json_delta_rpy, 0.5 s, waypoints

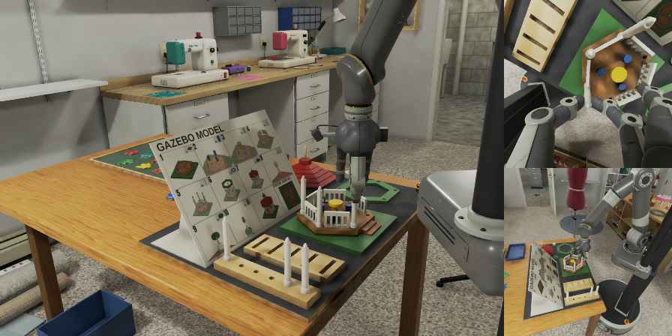R 363 234 136, 2 -1 -100, 99 -15 2, 9, tips 0 -18 175, 30 94 176, 0 15 178, -30 95 176. Base. Camera -574 468 527, 94 1 -33, -1 -100 -4

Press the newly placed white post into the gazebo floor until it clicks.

{"arm": {"position": {"x": 0.0, "y": 0.0, "z": 0.1}, "grip": 0.25, "thumb": {"thumb_x": 0.0, "thumb_y": -14.9, "thumb_z": 0.1}, "index": {"index_x": 0.0, "index_y": 17.0, "index_z": -9.0}, "middle": {"middle_x": 0.0, "middle_y": 15.0, "middle_z": 0.1}, "ring": {"ring_x": 0.0, "ring_y": 17.0, "ring_z": -9.0}}}
